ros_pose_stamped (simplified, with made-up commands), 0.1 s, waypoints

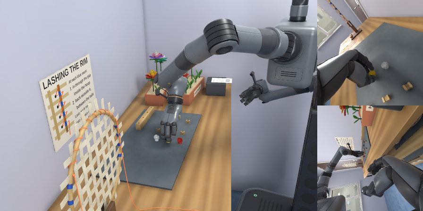R 217 -57 941, -34 83 44, 64 55 -53, 50, tips 17 13 124, 27 79 125, 6 80 125, -16 80 121. L 444 429 893, 0 0 -100, 18 -98 0, 13, tips 17 -32 123, 25 -63 125, 6 -61 124, -13 -41 64. Base. Camera -25 1328 1491, 45 -79 -41, -88 -47 -5
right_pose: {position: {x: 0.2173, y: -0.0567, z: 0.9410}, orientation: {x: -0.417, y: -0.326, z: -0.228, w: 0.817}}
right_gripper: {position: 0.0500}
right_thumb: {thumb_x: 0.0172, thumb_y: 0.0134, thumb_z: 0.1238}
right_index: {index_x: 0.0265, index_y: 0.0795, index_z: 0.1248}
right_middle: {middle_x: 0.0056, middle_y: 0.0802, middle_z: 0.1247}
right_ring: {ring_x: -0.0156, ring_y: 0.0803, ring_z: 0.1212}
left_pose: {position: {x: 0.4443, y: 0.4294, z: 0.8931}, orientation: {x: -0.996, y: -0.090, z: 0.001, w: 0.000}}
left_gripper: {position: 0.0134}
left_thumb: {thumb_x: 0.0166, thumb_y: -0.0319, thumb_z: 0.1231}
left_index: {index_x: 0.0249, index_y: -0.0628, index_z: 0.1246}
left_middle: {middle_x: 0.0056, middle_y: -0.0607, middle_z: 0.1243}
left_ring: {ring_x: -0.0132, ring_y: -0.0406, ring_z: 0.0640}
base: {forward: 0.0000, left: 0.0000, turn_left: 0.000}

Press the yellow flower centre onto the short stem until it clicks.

right_pose: {position: {x: 0.2174, y: -0.0577, z: 0.9413}, orientation: {x: -0.421, y: -0.327, z: -0.229, w: 0.815}}
right_gripper: {position: 0.0503}
right_thumb: {thumb_x: 0.0172, thumb_y: 0.0128, thumb_z: 0.1238}
right_index: {index_x: 0.0266, index_y: 0.0790, index_z: 0.1248}
right_middle: {middle_x: 0.0056, middle_y: 0.0807, middle_z: 0.1247}
right_ring: {ring_x: -0.0159, ring_y: 0.0798, ring_z: 0.1211}
left_pose: {position: {x: 0.4444, y: 0.4293, z: 0.8934}, orientation: {x: -0.996, y: -0.090, z: 0.006, w: 0.000}}
left_gripper: {position: 0.0000}
left_thumb: {thumb_x: 0.0178, thumb_y: -0.0430, thumb_z: 0.1199}
left_index: {index_x: 0.0239, index_y: -0.0567, index_z: 0.1226}
left_middle: {middle_x: 0.0056, middle_y: -0.0557, middle_z: 0.1222}
left_ring: {ring_x: -0.0132, ring_y: -0.0407, ring_z: 0.0598}
base: {forward: 0.0004, left: 0.0000, turn_left: 0.001}
